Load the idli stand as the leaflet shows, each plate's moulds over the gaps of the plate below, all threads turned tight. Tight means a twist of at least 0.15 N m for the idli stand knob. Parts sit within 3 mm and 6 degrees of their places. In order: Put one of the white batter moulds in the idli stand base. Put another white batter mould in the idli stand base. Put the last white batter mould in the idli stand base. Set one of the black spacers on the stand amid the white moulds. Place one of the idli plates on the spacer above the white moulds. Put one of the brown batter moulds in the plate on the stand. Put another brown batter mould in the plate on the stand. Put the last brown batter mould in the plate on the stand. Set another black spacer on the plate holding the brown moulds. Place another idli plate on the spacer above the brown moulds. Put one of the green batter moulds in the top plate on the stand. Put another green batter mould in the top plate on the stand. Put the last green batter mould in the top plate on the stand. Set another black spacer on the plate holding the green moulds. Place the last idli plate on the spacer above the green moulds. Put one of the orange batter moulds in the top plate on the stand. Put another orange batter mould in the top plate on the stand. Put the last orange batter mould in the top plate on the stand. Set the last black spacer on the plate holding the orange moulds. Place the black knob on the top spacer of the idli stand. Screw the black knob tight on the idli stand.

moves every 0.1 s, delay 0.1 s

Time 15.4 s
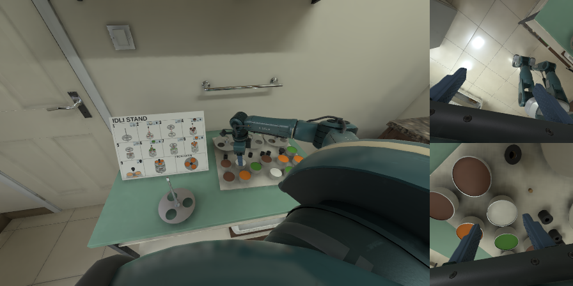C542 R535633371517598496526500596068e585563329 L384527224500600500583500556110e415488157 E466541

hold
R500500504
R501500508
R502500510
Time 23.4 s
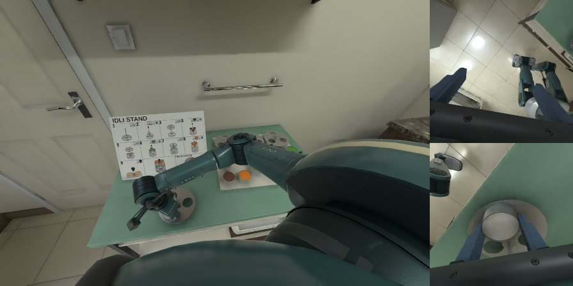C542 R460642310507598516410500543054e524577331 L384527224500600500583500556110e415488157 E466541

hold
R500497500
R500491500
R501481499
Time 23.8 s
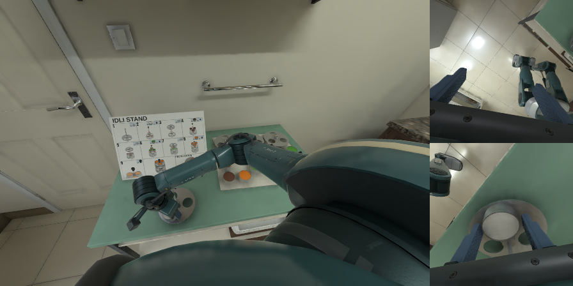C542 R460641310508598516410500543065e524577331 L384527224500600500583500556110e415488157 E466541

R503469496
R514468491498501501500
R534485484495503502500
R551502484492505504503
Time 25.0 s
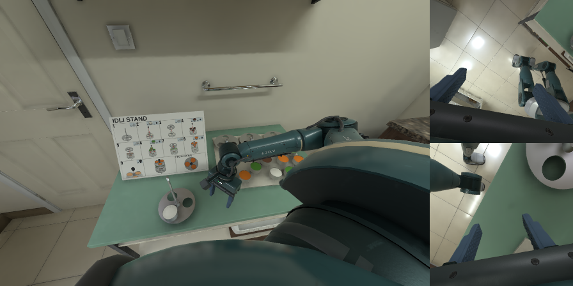C542 R509633319487598484422500562068e586562329 L384527224500600500583500556110e415488157 E466541

R549500535490508509500
R549500535490508509500
R548500535491508509500
R549500535491508510500
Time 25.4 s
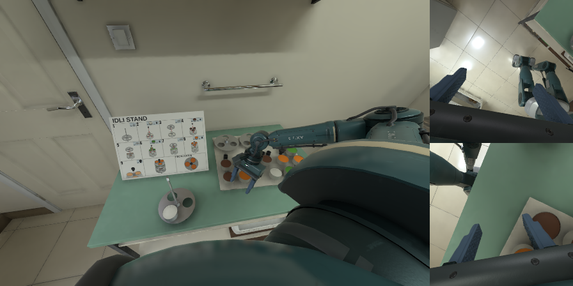C542 R530633334472592473430500572068e603549318 L384527224500600500583500556110e415488157 E466541

R549500535491508510500
R548499535491508510500
R545499533492507510500
R539499529494506509500
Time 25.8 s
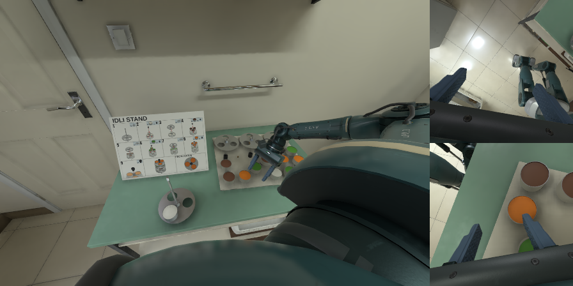C542 R550632349456583466439500579068e607544314 L384527224500600500583500556110e415488157 E466541

R527500520496504507500
R516500512498502504500
R507500505499501501500
hold
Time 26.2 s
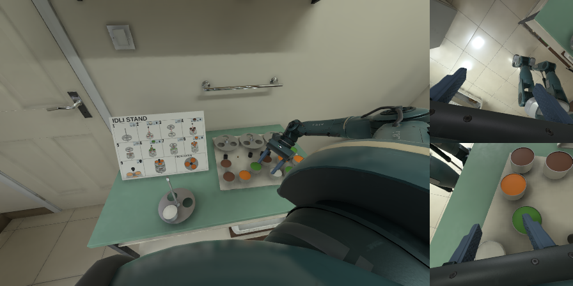C542 R561632356447576464443499582068e605547316 L384527224500600500583500556110e415488157 E466541

hold
B499499500
B495493501
B490484501
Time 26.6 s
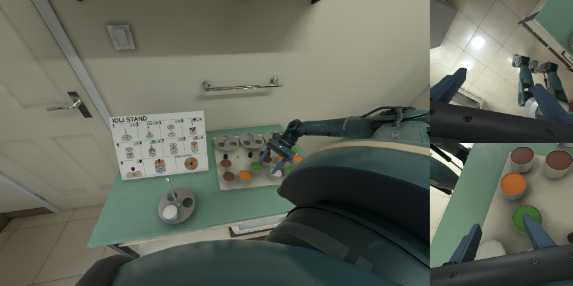C542 R561632356447577464444500583068e605548316 L384527224500600500583500556110e415488157 E466541

B485476502
R502501501 B481472502
B481472502
B483476502
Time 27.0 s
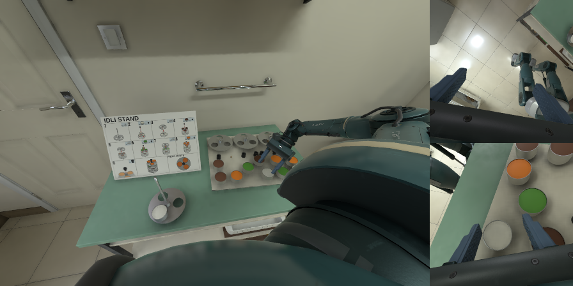C542 R561632356447577464444500583068e603548316 L384527224500600500583500556110e413488157 E466541

B489483502
B495492501
hold
hold
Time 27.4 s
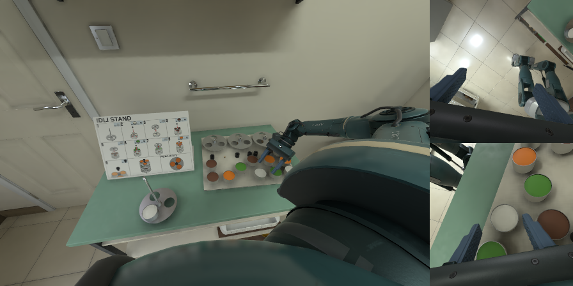C542 R561632357447577464444500583068e604548316 L384527224500600500583500556110e414488157 E466541

hold
hold
hold
hold
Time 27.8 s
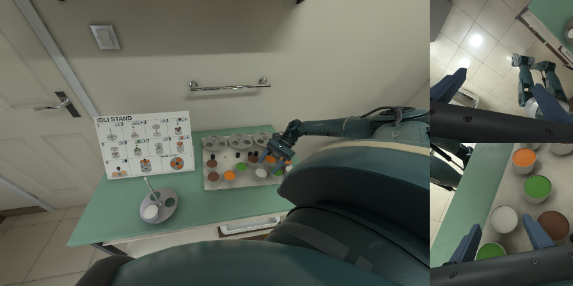C542 R561632356447577464444500583068e605548316 L384527224500600500583500556110e415488157 E466541

R496503498500499500500
R492507495500497500500
R489515494500496500500
R489521494500497500500
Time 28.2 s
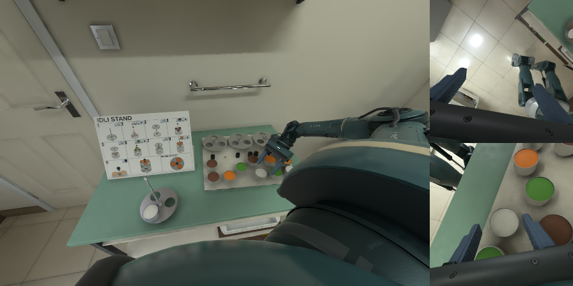C542 R559634355448577463441500581068e604548317 L384527224500600500583500556110e415488157 E466541

R493520496500498500500
R498515498
R501509500
hold
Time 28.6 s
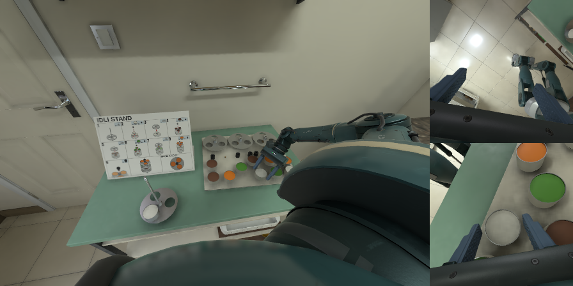C542 R556641354449577461439500579068e602553318 L384527224500600500583500556110e415488157 E466541

R500500500
R500499500500500500460
R500499500500500500460
R500500500500500500460
hold
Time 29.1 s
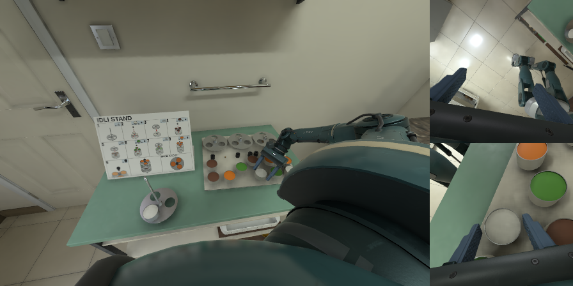C542 R557642354449577461439500580068e602553319 L384527224500600500583500556110e415488157 E466541

hold
R500500500500500500460
R500500500500500500460
R500500500500500500490
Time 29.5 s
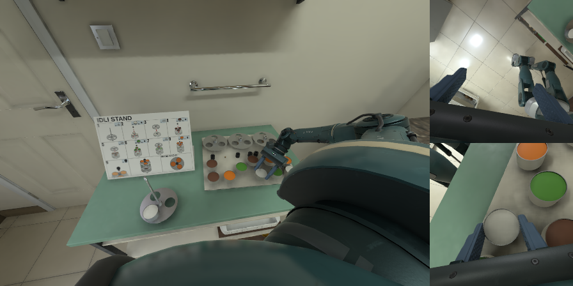C542 R557642354449577461439500580054e602553319 L384527224500600500583500556110e415488157 E466541

R500500500500500500490
R500500500500500500490
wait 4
R500491500
R499481500
R496468499
R489463496
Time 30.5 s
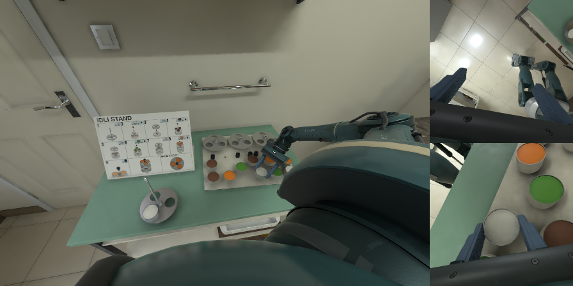C542 R556638354449577461439500580054e603551318 L384527224500600500583500556110e415488157 E466541

R473472491
R457488485499501500500
R446497483
R446500483
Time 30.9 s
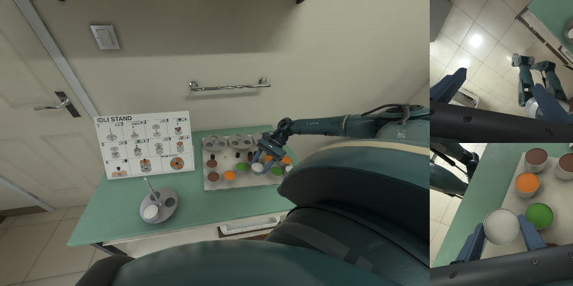C542 R546628350449577461440500580054e605546316 L384527224500600500583500556110e415488157 E466541

R445500482
R446500482500501500500
R446500482
R447500482500501500500
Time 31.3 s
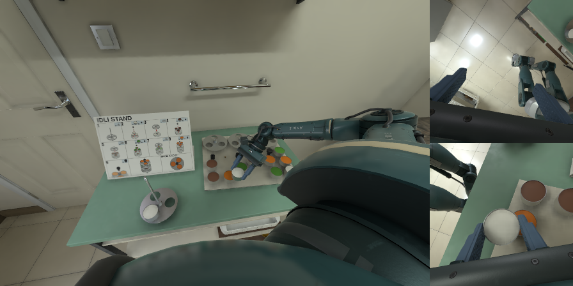C542 R523628343449577462441501580054e601551320 L384527224500600500583500556110e415488157 E466541

R447500482500501501500e478514516
R446500482
R446499483500501500500
R446500481500501500500
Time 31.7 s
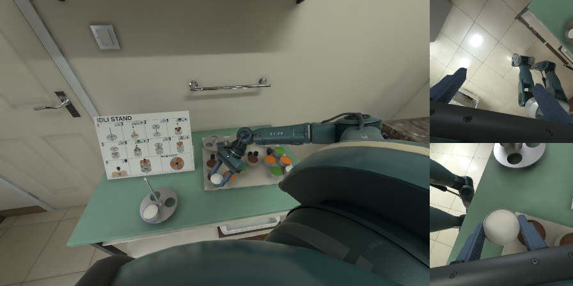C542 R500628336448577462441500581054e592558326 L384527224500600500583500556110e415488157 E466541

R446500482
R446500482500501500500
R446500482500502500500
R447501482
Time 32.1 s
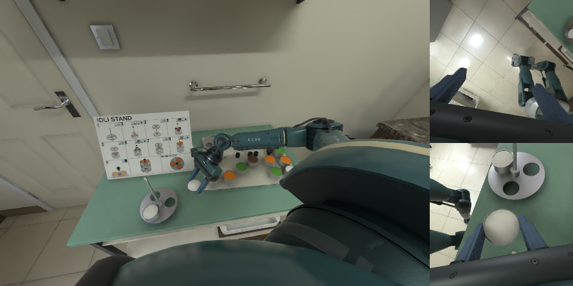C542 R481628329448577463442500581054e577566332 L384527224500600500583500556110e415488157 E466541

R452507485
R460514487
R476518492
R491518497
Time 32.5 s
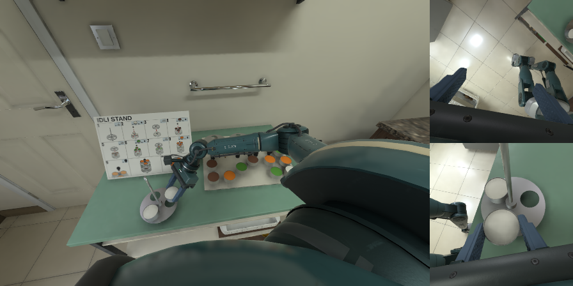C542 R458631321447577463443500582054e559572335 L384527224500600500583500556110e415488157 E466541

R500513500
hold
hold
hold
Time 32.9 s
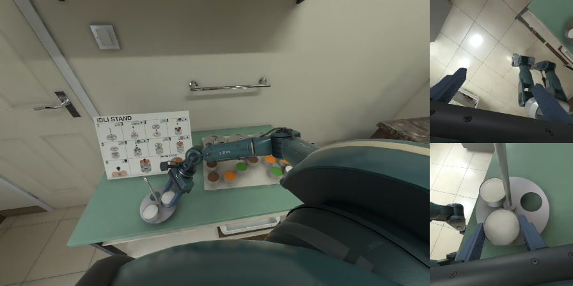C542 R455636320447577464443500582054e557575335 L384527224500600500583500556110e415488157 E466541

R500500500
R499502500
R498504500
R498505500
R499506500
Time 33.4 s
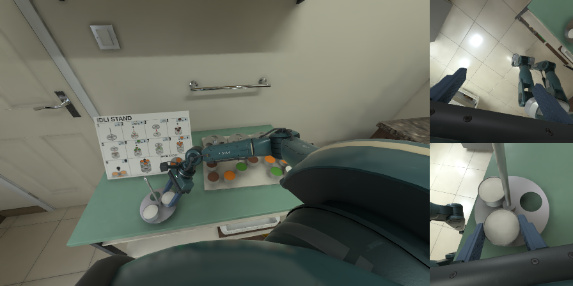C542 R455637321447577464443500582054e556575334 L384527224500600500583500556110e415488157 E466541

R500506500
R500506500
R500505500
R500506500
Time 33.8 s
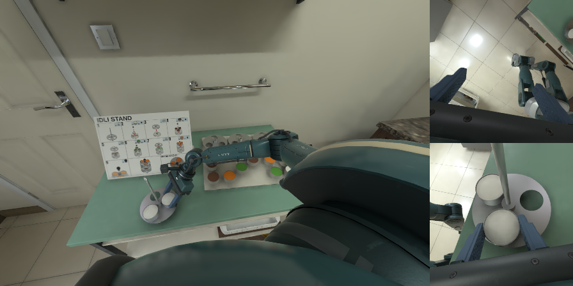C542 R455640321447577464443500582054e556577334 L384527224500600500583500556110e415488157 E466541

hold
R500502500
hold
hold
R500500500500500500500
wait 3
R500500500500500500511
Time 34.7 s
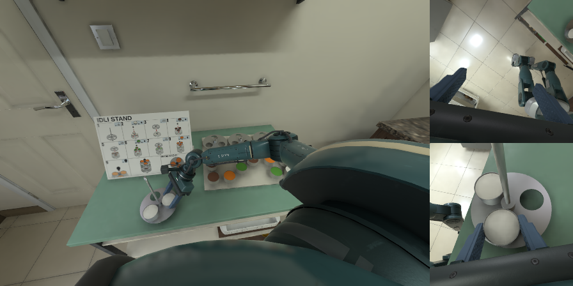C542 R454641321447577464443500582054e555577334 L384527224500600500583500556110e415488157 E466541

hold
hold
hold
R500499500
R500493500
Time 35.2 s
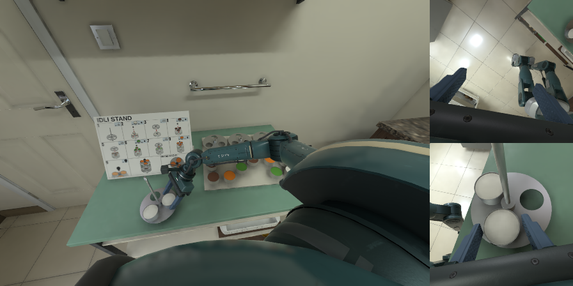C542 R454641321447577464443500582065e555577334 L384527224500600500583500556110e415488157 E466541

R503486501500501499500
R512477504501504498500
R525475508502507496500
R542483513504512493500
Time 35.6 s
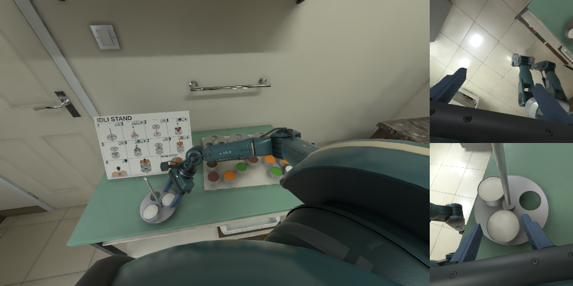C542 R457635321447577466445500584065e558574335 L384527224500600500583500556110e415488157 E466541

R555494517504516491500
R562500519504518490500
R562501519504518489500
R563501519503518489500
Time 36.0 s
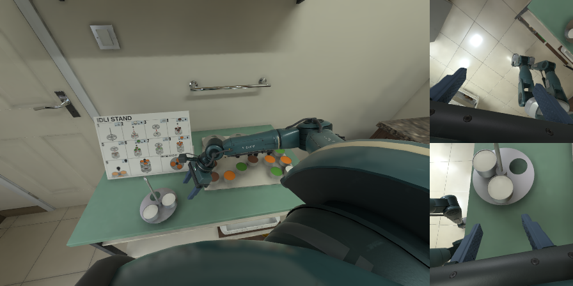C542 R474631327450584479461500592065e577565333 L384527224500600500583500556110e415488157 E466541

R564501519502518489500
R565501519502518488500
R564501518501518488500
R564500518500518488500
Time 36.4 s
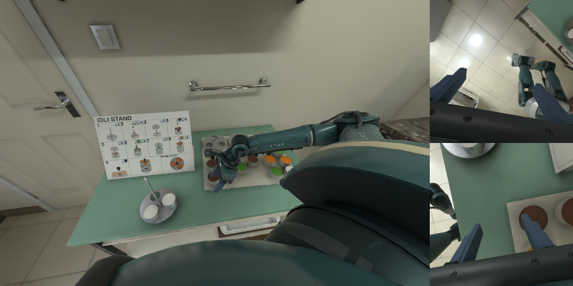C542 R504631336462592496490500599065e594555325 L384527224500600500583500556110e415488157 E466541

R564500518499518488500
R565500517499518488500
R565500517498518489500
R565500517497518489500
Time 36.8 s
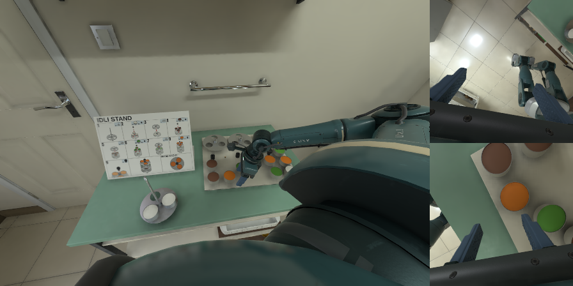C542 R531631343478598504516500599065e606545315 L384527224500600500583500556110e415488157 E466541

R564500516496518489500
R564500515496518489500
R564499515495518489500
R564499515494518490500e506496491
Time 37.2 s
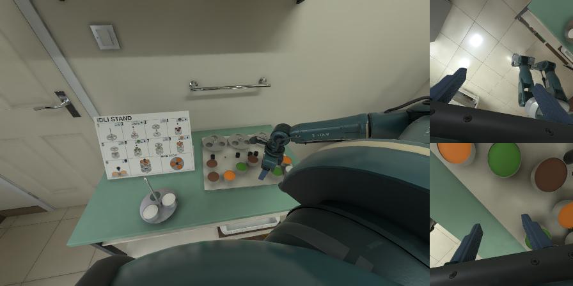C542 R558631350494600503541500591065e611537308 L384527224500600500583500556110e415488157 E466541

R563499515494518490500
R561500514494518491500
R555503511494516492500
R539507508495511494500
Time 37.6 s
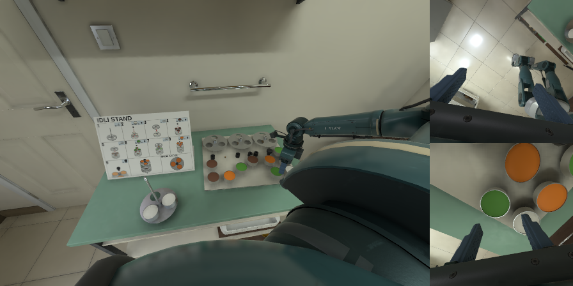C542 R584630356508599493564500577065e613536305 L384527224500600500583500556110e415488157 E466541

R520510505497505497500
R508507502499502498500
hold
hold
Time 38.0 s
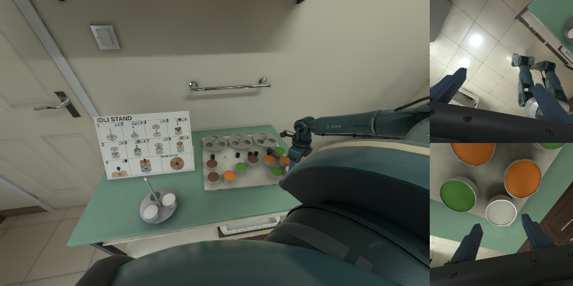C542 R595633358512598487571500570065e612537307 L384527224500600500583500556110e415488157 E466541

hold
R500505500
R500510500
R500517500
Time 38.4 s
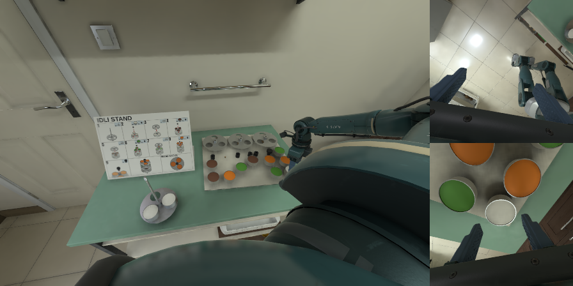C542 R596634358513598488572500570065e612537307 L384527224500600500583500556110e415488157 E466541

R500521501
R500519501
R500514500
hold
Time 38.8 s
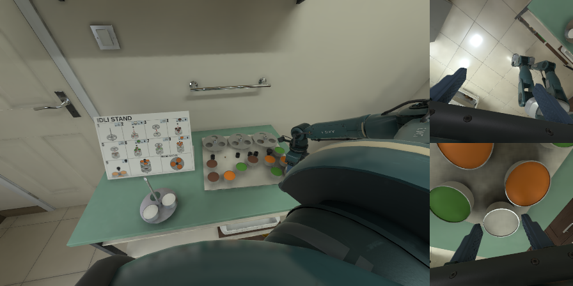C542 R596641358513598487572500570065e610540310 L384527224500600500583500556110e415488157 E466541

hold
R500500500
R500500500500500500460
R500500500500500500460
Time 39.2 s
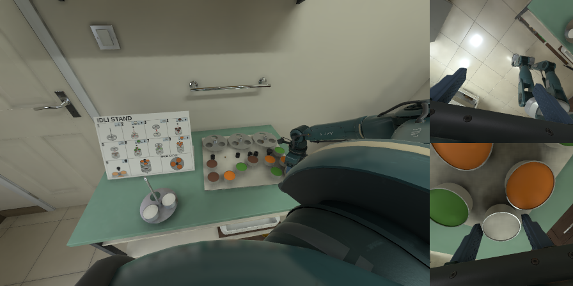C542 R596643358513598488572500570065e609541311 L384527224500600500583500556110e415488157 E466541

R500500500500500500460
R500500500500500500490
R500500500500500500490
R500500500500500500490
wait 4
R500492500
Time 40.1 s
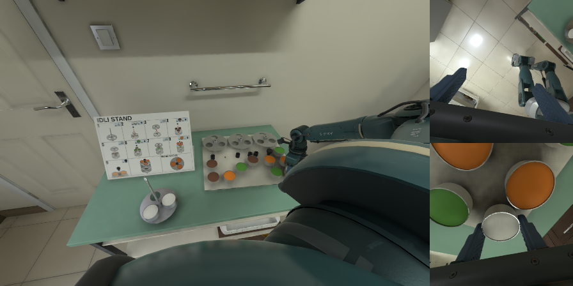C542 R596643358513598488572500570054e609541311 L384527224500600500583500556110e415488157 E466541

R499482500
R497469500
R491463499
R474471496
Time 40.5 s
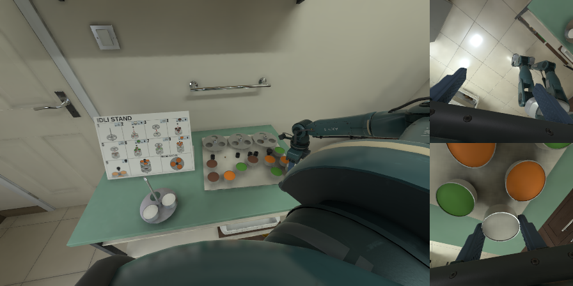C542 R595634358513598488572499570054e611538308 L384527224500600500583500556110e415488157 E466541

R456487494
R446497493
R444500493
R444500493
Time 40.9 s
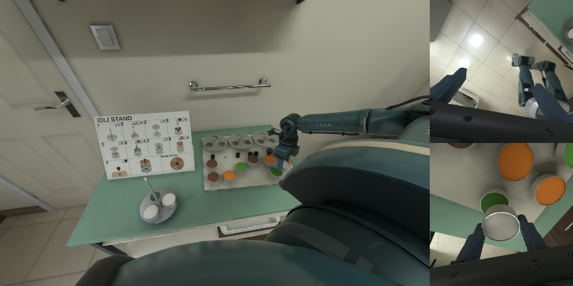C542 R577629355513598488572499570054e611538309 L384527224500600500583500556110e415488157 E466541

R444500493
R444501493
R445501493
R445500493
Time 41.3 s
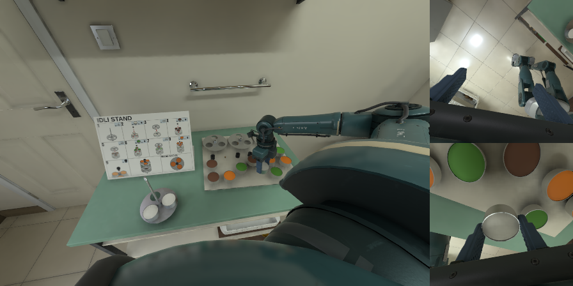C542 R556629353513598488572499570054e604546317 L384527224500600500583500556110e415488157 E466541

R445500493e471517524
R445500493
R446500493
R446501492
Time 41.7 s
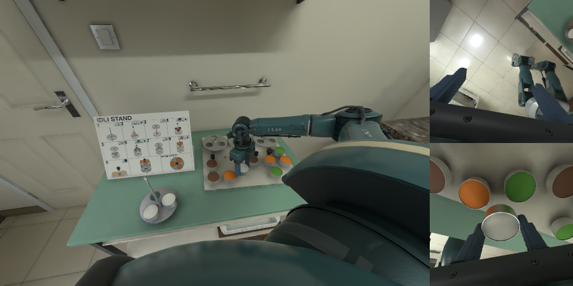C542 R531629350513598488572499570054e592553327 L384527224500600500583500556110e415488157 E466541

R444501493500500501500
R445500493
R444500493
R444500493
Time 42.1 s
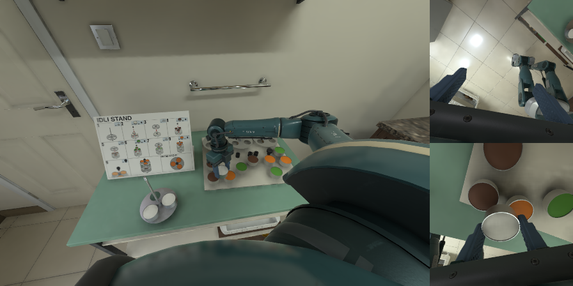C542 R508629347512598487572500570054e575561335 L384527224500600500583500556110e415488157 E466541

R445500493
R446500493
R445500492
R445500491
